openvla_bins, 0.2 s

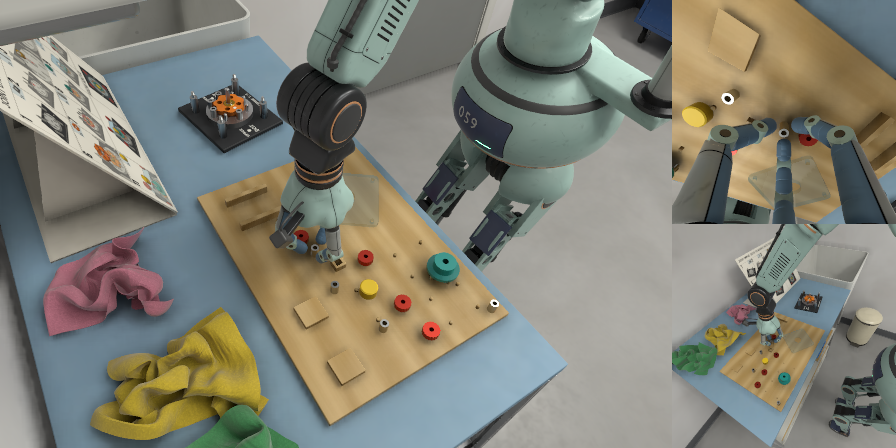R -31 32 720, -6 64 77, -53 -67 51, 21, tips 0 -18 146, 16 9 147, -16 9 146. Base. Camera 606, 6 -64 -77

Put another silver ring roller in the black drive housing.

128 128 128 128 128 128 23 128 131 129 125 126 128 130 127 129 128 128 128
